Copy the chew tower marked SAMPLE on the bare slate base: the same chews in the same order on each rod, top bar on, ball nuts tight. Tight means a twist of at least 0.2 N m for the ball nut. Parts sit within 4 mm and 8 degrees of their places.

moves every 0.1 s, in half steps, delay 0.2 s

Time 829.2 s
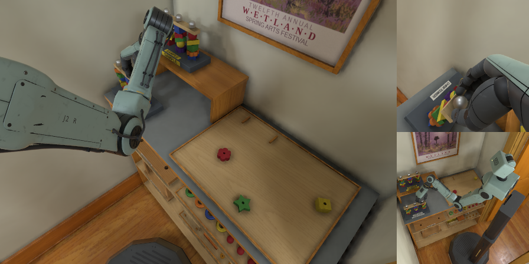C550 R442626423499600502412498548027t519533648i531579650m508579649r487549579e450602333

hold
R500498498
R500498498500500500500
hold
hold
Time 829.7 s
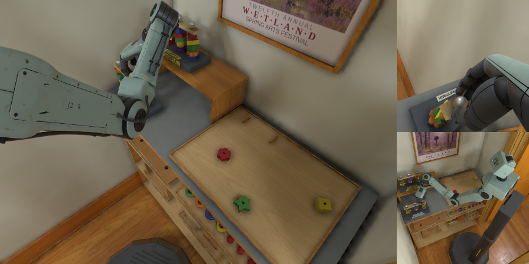C550 R442626423497600501403497526027t519533648i531579650m508579649r487549579e452596341

R500502500500502500500t500503500i500497500m500497500
R500502500500506500500t500504500i500496500
R500500500500520500500i500496500m500496500
R500500500500538500500t500499500i500501500m500501500
R498500498500558500500t501507498i499498499m500498499r500500499
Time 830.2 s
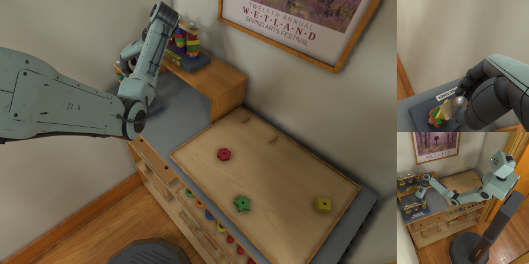C550 R442626423498600501404497530022t519535648i531576650m508577649r487549579e452596340

R498500498500576500500t502514496i499494498m500495498r500500496
R498500498500584500500t502518495i499492498m500493498
R498500500502582498500t502516496r500500496
R496500500502580498500i499491498m500493498r500500497
R496498500500578500500t502516495r500500497
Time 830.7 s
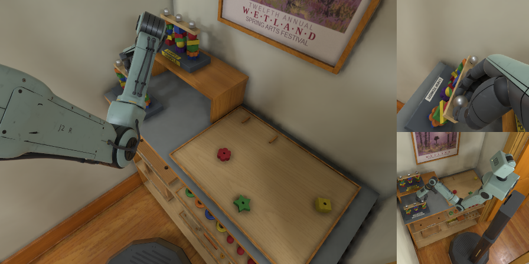C550 R442627423499600502448498585018t519538648i531575649m508575649r487549575e445607323

R498500502500574500500m499492497r500501497
R498500502500572498500t503515496r500501497
R498500500500574498500
R498500502500574498500t503514496i498493498m500494498r500501497
R498500502500574498500
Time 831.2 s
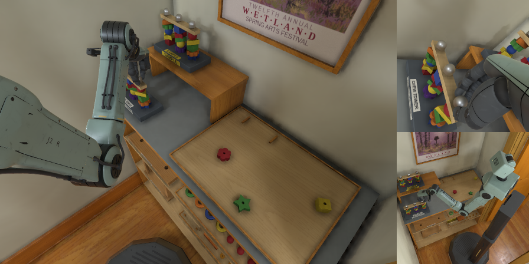C550 R441627423499600502518498598018t519538648i531575650m508575649r487550571e438610315

R498500502500576498500t503513497r500501498
R498500502498576498500t503512497i499493498m500495498r500501499
R500500502498580498500i499494498
R500500502498584498500t502511497
R500500502498578498500m500496498
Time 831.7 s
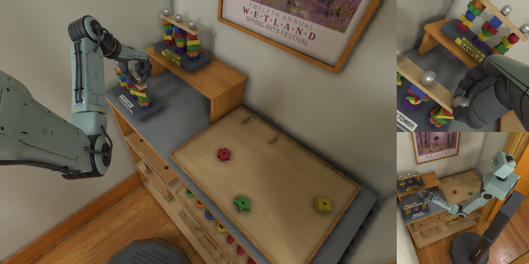C550 R441627423501600502579498561018t519538648i531575650m508575649r487551568e430607323

R500500502498566498500
R500498500498542500500
R500498500498518500500
Rt503512496m500495498
Rt503513496i499493498
